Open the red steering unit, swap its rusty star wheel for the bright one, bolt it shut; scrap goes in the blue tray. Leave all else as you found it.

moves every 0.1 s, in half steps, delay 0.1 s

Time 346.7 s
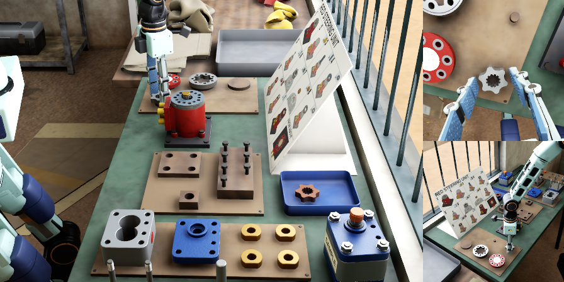C532 R460667576500600500550500413047e422524544

hold
hold
hold
hold
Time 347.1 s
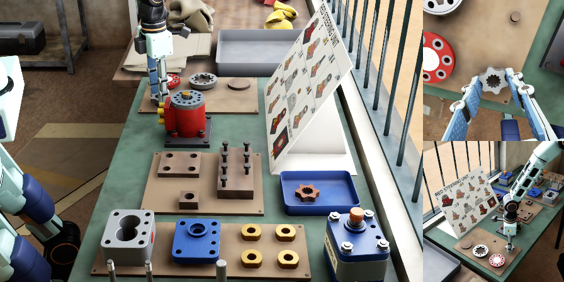C532 R460667576500600500550500413044e422524544

hold
R501486499
R501474499
R501466499
R500466497
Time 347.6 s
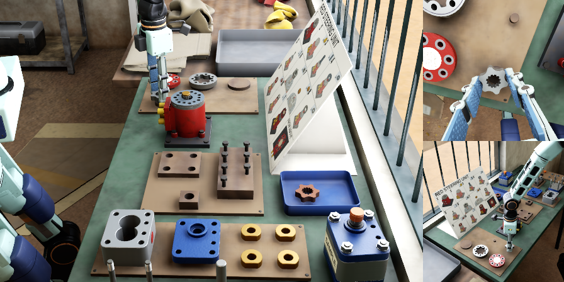C532 R460662576500600500550500413044e420521542

R503464494
R507462487
R516454471
R526442455
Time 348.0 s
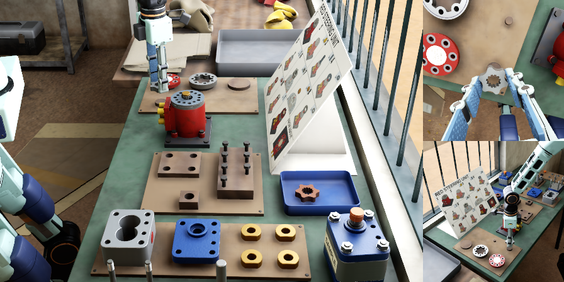C532 R461655574500600500550500413044e416516537

R535428440500502500500
R543422428
R549432419
R549452419499502501500
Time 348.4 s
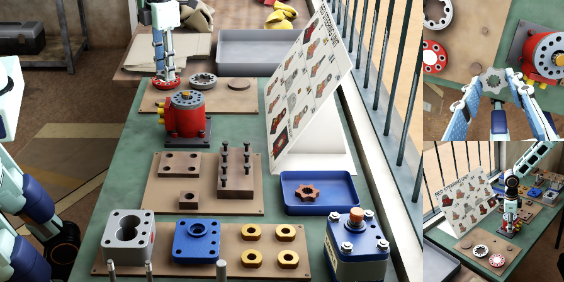C532 R469639560500600500549500413044e413509525

R547474421
R546490422500502500500
R538500439
R523508461
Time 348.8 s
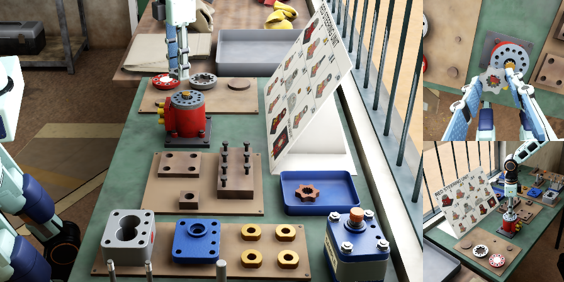C532 R479634543500600501548501412044e415509518

R509518481
R503522494
R501516499
hold
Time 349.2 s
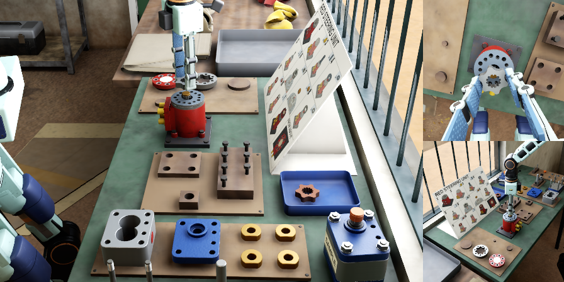C532 R481638539500600500548500412044e418510518

hold
hold
R499504501500502500500
R500510503
R501514501
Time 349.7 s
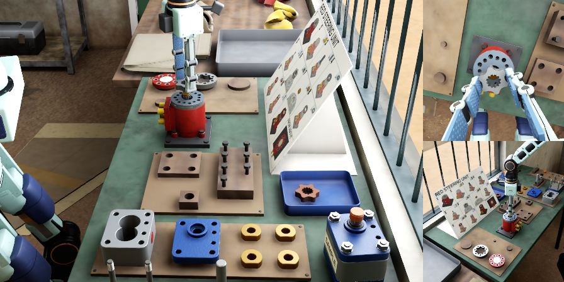C532 R481640539500600500547500412044e418511519

R500512500
R499506499
R500504500
R501504501
